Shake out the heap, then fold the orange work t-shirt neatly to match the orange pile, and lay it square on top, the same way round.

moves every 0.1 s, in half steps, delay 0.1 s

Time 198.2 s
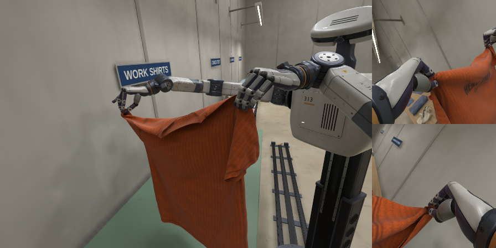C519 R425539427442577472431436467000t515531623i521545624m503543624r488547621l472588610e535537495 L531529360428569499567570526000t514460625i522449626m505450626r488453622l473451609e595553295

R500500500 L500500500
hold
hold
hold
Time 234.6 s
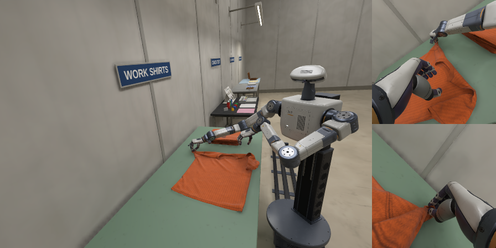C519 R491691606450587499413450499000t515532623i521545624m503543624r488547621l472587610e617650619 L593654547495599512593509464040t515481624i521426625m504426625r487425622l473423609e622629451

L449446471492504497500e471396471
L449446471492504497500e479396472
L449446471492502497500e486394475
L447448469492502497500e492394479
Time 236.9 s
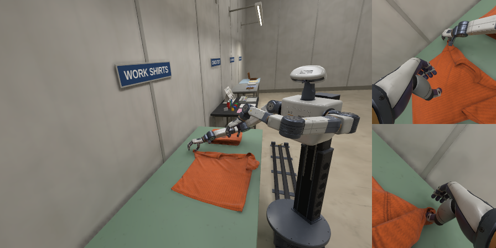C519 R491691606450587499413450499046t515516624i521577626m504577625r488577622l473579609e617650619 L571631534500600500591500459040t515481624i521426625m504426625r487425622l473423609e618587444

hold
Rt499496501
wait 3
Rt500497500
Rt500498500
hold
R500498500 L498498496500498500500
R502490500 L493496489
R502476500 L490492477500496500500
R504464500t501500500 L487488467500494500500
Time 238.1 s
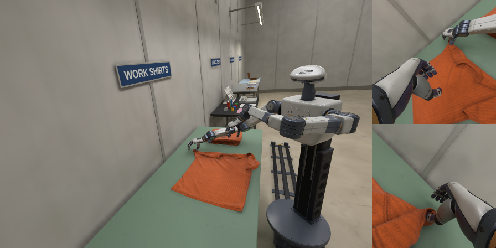C519 R492688606450587499413450499047t515515625i521577626m504577625r488577622l473579609e617650620 L570630531500600500592500461040t515481624i521426625m504426625r487425622l473423609e618586442

R504456498t500502500 L485486463500492500500
R504456500t500502500 L482486461500492500500
R504458500 L483486463500494500500
R506458499 L482486461500494500500
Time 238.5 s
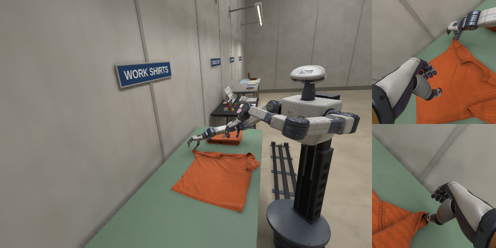C519 R493679606450587499413450499046t515516625i521577626m504577625r488577622l473579609e618647623 L566627523500600500594500466040t515481624i521426625m504426625r487425622l473423609e620585437

R512454497500500498500 L480486454500492500500
R520446494500502496500 L476486438500492500500
R526442494499502494500 L473486426500492500500e518494456
R529442491499504492500 L471486420500492500500e520492456
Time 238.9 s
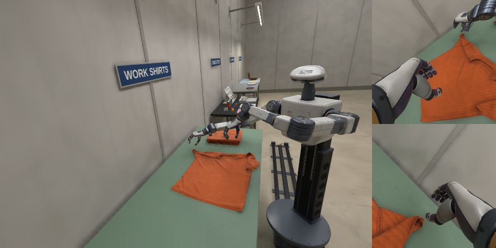C519 R497669605453588500412453500046t515516625i521577626m504577625r488577622l473579609e620643628 L561624510500600501596500471040t515481624i521426625m504426625r487425622l473423609e622585430

R527442491499504492500 L469484421498492500500
R528444493499504492500 L469486423498492500500
R528444493501502492500 L469484423500492500500
R529444491501502492500 L471486422500494500500
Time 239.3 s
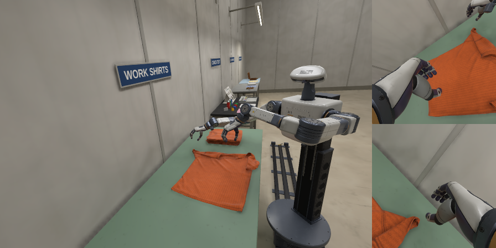C519 R503657603458591501409458502046t515516625i521577626m504577625r488577622l473579609e621637633 L555621495500600500597500476040t515481624i521426625m504426625r487425622l473423609e626584422

R529442491499504492500 L471484422500494500500
R530442493499504492500 L469484423500492500500
R528444493499504492500 L469486423500492500500e518494474
R528442493499504492500 L469486423500492500500
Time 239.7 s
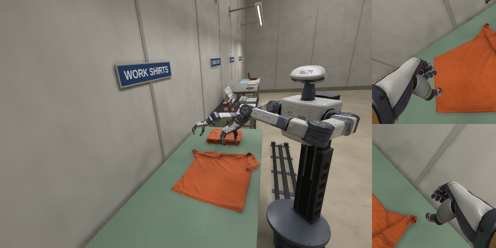C519 R508647602462592502408462505046t515516625i521577626m504577625r488577622l473579609e622629637 L549618481500600500598500481040t515481624i521426625m504426625r487425622l473423609e630584416

R526450494499504492500 L474486432500492500500
R520460494501502494500 L479490446
R512476497500500496500 L487494469
L493498487
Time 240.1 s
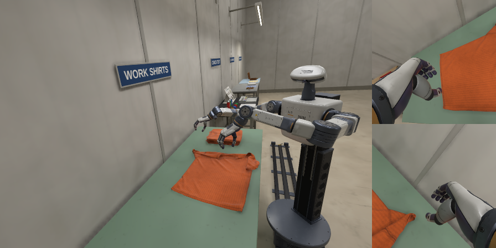C519 R513638601465594503406465506046t515516625i521577626m504577625r488577622l473579609e621624639 L545616469500600500599500484040t515481624i521426625m504426625r487425622l473423609e632584413

hold
hold
L500500500500498500500
hold
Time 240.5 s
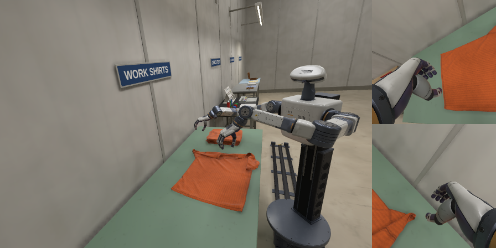C519 R513639601466594502406466506046t515516625i521577626m504577625r488577622l473579609e621624639 L545616469500600500599500484040t515481624i521426625m504426625r487425622l473423609e632584413

hold
R500500500
R500500496498500500500
R499500490492500499500
R500502480486500499500e498504498
R499502470478500498500e498498500
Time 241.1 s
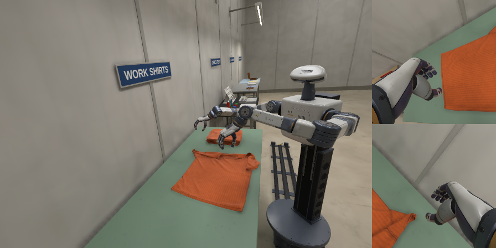C519 R513639599466594498406466508046t515516625i521577626m504577625r488577622l473579609e621624639 L545616469500600500599500485040t515481624i521426625m504426625r487425622l473423609e632584413

R500502458468498497500e498496500
R501500450459498496500e498494500
R505498441451500494500e498496500
R504494435443502493500e498490502
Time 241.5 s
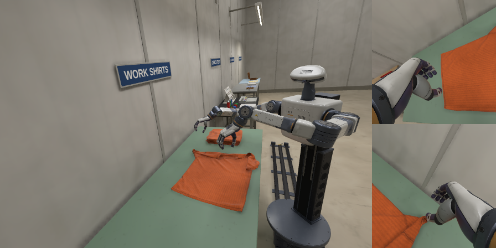C519 R513639588469591472405472516046t515516625i521577626m504577625r488577622l473579609e621623639 L545616469500600500599500485040t515481624i521426625m504426625r487425622l473423609e632584413

R505490429435504488500e496488502
R507482427428506485500e496488502
R509474429422508479500e496490502
R510468431415510474500e496488502
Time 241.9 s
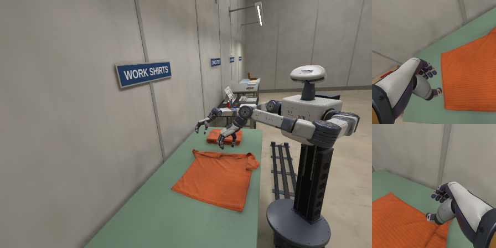C519 R515635573474574438404490527046t515516625i521577626m504577625r488577622l473579609e620621639 L545616469500600500599500485040t515481624i521426625m504426625r487425622l473423609e632584413

R508460437409512470500e498484504
R505452447402516465500e498482504
R498446460398518457500e500488504
R492444475395522451500e498488502
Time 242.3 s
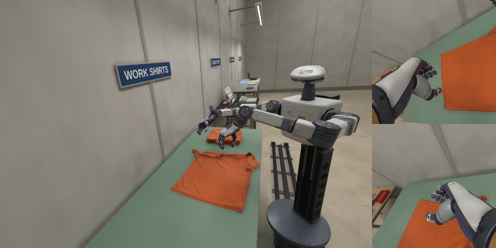C519 R516625560478526406410531530046t515516625i521577626m504577625r488577622l473579609e619618640 L545616469500600500599500485040t515481624i521426625m504426625r487425622l473423609e632584413

R483444492391524448500e496484502 L500500500
R477448508388526442500e498482504
R470450527386528438500e498480504
R471450539382528437500e501476506
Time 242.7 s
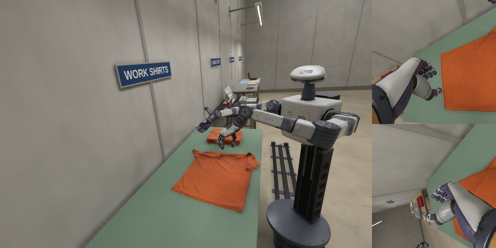C519 R511610561455459420439579494046t515516625i521577626m504577625r488577622l473579609e619615641 L545616469500600500599500485040t515481624i521426625m504426625r487425622l473423609e632584413

R476448546380528439500
R480454548376526439500
R486466545376524439500
R492484541374522439500e505482506
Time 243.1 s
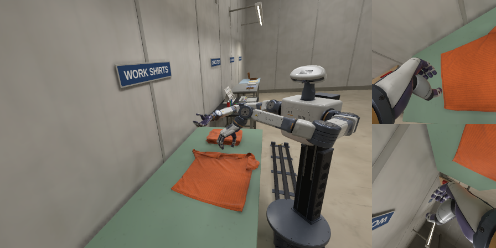C519 R505600572422441480467568434046t515516625i521577626m504577625r488577622l473579609e620610642 L545616469500600500599500485040t515481624i521426625m504426625r487425622l473423609e632584413

R498502538376522439500e505480506
R505522534378524439500e502482504
R511540529384526438500e502482504
R520556524388530440500e504486504
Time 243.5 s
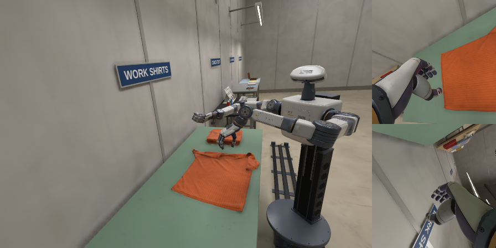C519 R505604581406478525471516406046t515516625i521577626m504577625r488578622l473579609e621606643 L545616469500600500599500485040t515481624i521426625m504426625r487425622l473423609e632584413

R528566520394532442500e504486504
R539574512402536441500e504488504
R547574508410538444500e504488504
R555576503417540445500e504488504
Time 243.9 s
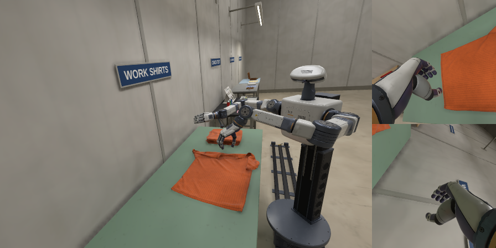C519 R511620585419542540445467423046t515516625i521577626m504577625r488578622l473579609e622603644 L545616469500600500599500485040t515481624i521426625m504426625r487425622l473423609e632584413

R560574498425542449500e504488504
R564568496435544450500
R568562494443542453500
R568556494452540456500
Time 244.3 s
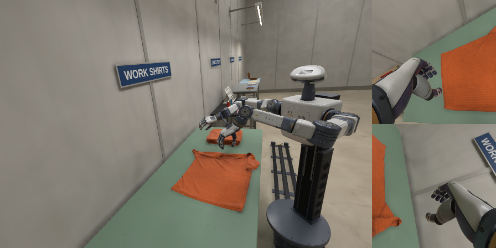C519 R525636584452584527415463464046t515516625i521577626m504577625r488578622l473579609e623601645 L545616469500600500599500485040t515481624i521426625m504426625r487425622l473423609e632584413

R568548496460540460500
R564540494469536465500
R558534495475532468500
R552528495479528472500
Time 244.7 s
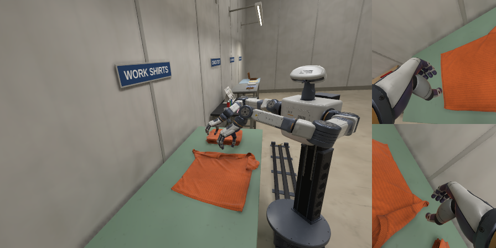C519 R541647582484598509401484499046t515516625i521577626m504577625r488578622l473579609e624600645 L545616469500600500599500485040t515481624i521426625m504426625r487425622l473423609e632584413

R544522498484524477500
R536516499488518483500
R526510498493514487500
R514506499495508490500
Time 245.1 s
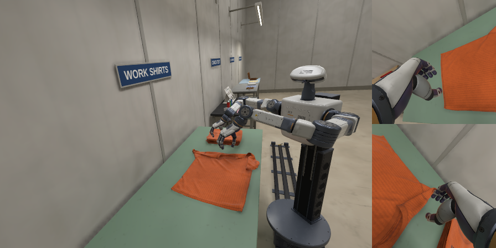C519 R549651582497600501401497513046t515516625i521577626m504577625r488578622l473579609e624599646 L545616469500600500599500485040t515481624i521426625m504426625r487425622l473423609e632584413

L500500500
hold
R500500500
hold
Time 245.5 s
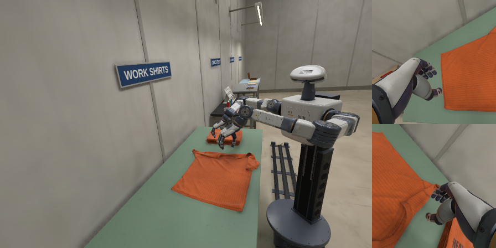C519 R550651581500600500401500515046t515516625i521577626m504577625r488578622l473579609e624599646 L545616469500600500599500485040t515481624i521426625m504426625r487425622l473423609e632584413

hold
R498506498502496498500t500491500i500509500m500509500r500509500l500509500
R496512496502488498500t500488500i500513500m500513500r500512500l500510500
R491518495502480496500m500511500
R489522495503474494500
R489524493503472492500l500501500
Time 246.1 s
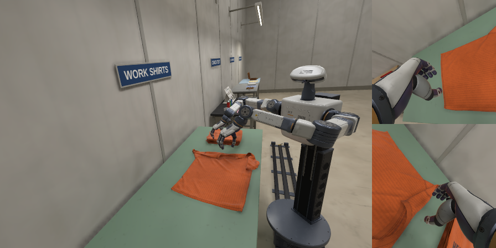C519 R549654581503600502400503503069t515505625i521589626m504589625r487589622l472590609e624600645 L545616469500600500599500485040t515481624i521426625m504426625r487425622l473423609e632584413

R489526491503472492500l500502500
R487526491503472492500e487512495
R487526491505470491500
R487524491505470493500
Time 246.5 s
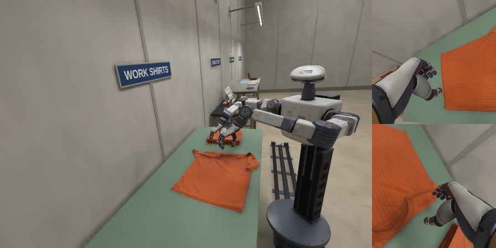C519 R547659579508600505401509485070t515504625i521590626m504590625r487589622l473590609e621603644 L545616469500600500599500485040t515481624i521426625m504426625r487425622l473423609e632584413

R489526491503472494500
R489524493503472492500
R489524493503472492500
R489526491503470492500
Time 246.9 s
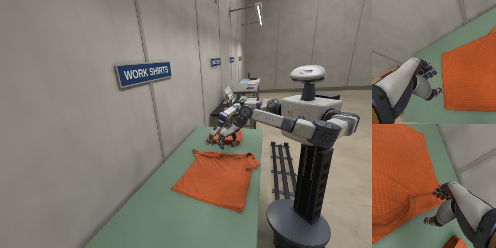C519 R545665578512599511408516464070t515504625i521590626m504590625r487589622l473589609e618608642 L545616469500600500599500485040t515481624i521426625m504426625r487425622l473423609e632584413

R489526491503470494500
R489526491503472494500
R489524491503472492500
R489524491503472492500
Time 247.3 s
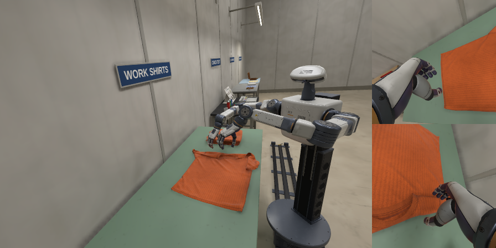C519 R543669576515598516417521448070t515504625i521590626m504590625r487589622l473589609e614613638 L545616469500600500599500485040t515481624i521426625m504426625r487425622l473423609e632584413

R489526493505472491500
R489528491505472493500
R489526491503470494500
R489524491503470492500
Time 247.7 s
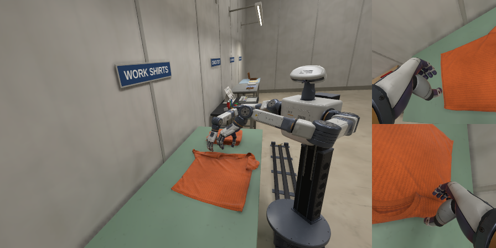C519 R541675575516596522431527433070t515504625i521590626m504590625r487589622l473589609e610618634 L545616469500600500599500485040t515481624i521426625m504426625r487425622l473423609e632584413

R489524493503472492500
R489526491503472492500
R489526491503472494500
R493524495504480496500
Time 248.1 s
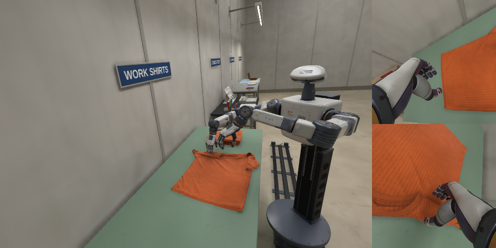C519 R538680573517595527447532421070t515504625i521590626m504590625r487589622l473589609e605622628 L545616469500600500599500485040t515481624i521426625m504426625r487425622l473423609e632584413

R498522498504488498500
R500522500
R500522502500498500500
R500522502
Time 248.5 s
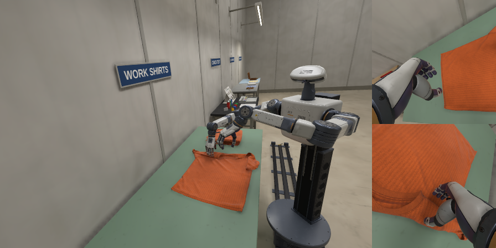C519 R538685573516594530454534418070t515504625i521590626m504590625r487589622l473589609e604624627 L545616469500600500599500485040t515481624i521426625m504426625r487425622l473423609e632584413

R500520500
R500520500
R500520500
R500518500
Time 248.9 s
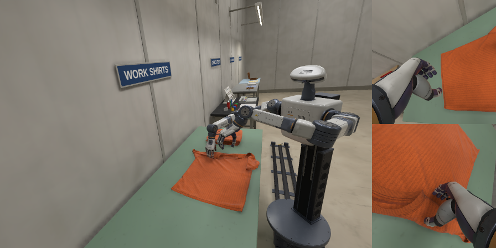C519 R538689573516594530455534418070t515504625i521590626m504590625r487589622l473589609e605626626 L545616469500600500599500485040t515481624i521426625m504426625r487425622l473423609e632584413

R500512500
R500506502
hold
R500500500
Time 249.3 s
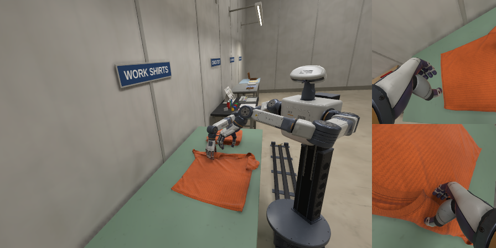C519 R538691573516594530455534418070t515504625i521590626m504590625r487589622l473589609e605626626 L545616469500600500599500485040t515481624i521426625m504426625r487425622l473423609e632584413

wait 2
R500500500
hold
R503500506
R505500512
R510500517
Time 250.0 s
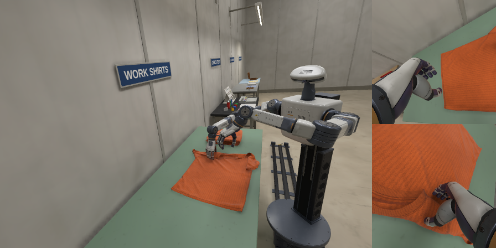C519 R538691574516594530455534418070t515504625i521590626m504590625r487589622l473589609e605626627 L545616469500600500599500485040t515481624i521426625m504426625r487425622l473423609e632584413

R512500521
R512500525
R513500527
R512500525
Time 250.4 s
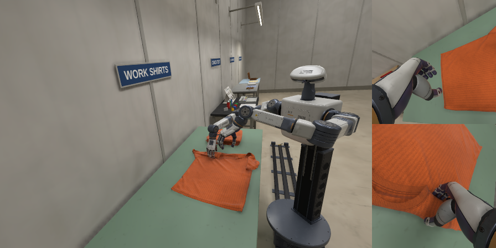C519 R541691579516594530455534418071t515504625i521590626m504590625r487589622l473589609e608624630 L545616469500600500599500485040t515481624i521426625m504426625r487425622l473423609e632584413

R512500525
R512500525
R510498525
R512500525
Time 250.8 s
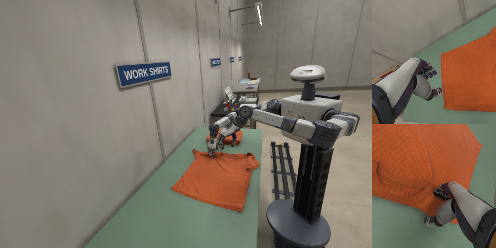C519 R543690584516594530454534418071t515504625i521590626m504590625r487589622l473589609e611621634 L545616469500600500599500485040t515481624i521426625m504426625r487425622l473423609e632584413

R513500527
R512500525
R512500525
R510502521
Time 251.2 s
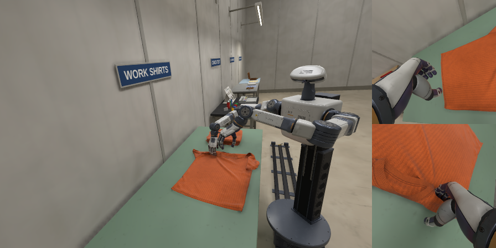C519 R546691590516594530454534418071t515504625i521590626m504590625r487589622l473589609e614618637 L545616469500600500599500485040t515481624i521426625m504426625r487425622l473423609e632584413

R507500515
hold
hold
R500500502
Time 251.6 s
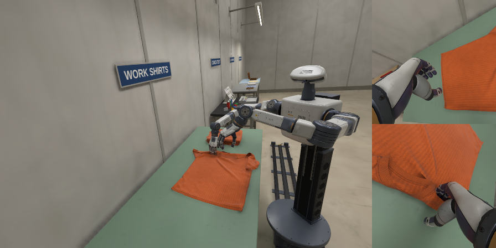C519 R547690591516594530455534418071t515504625i521590626m504590625r487589622l473589609e615617638 L545616469500600500599500485040t515481624i521426625m504426625r487425622l473423609e632584413

hold
hold
hold
R503500506
R505500512
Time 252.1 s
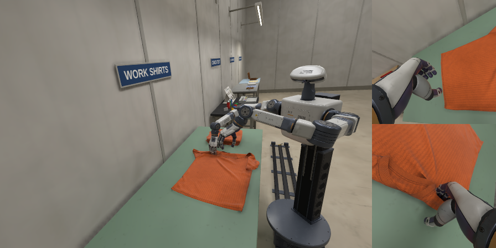C519 R547691592516594530455534418071t515504625i521590626m504590625r487589622l473589609e615617638 L545616469500600500599500485040t515481624i521426625m504426625r487425622l473423609e632584413

R510498519
R514496523
R515496527
R515498529
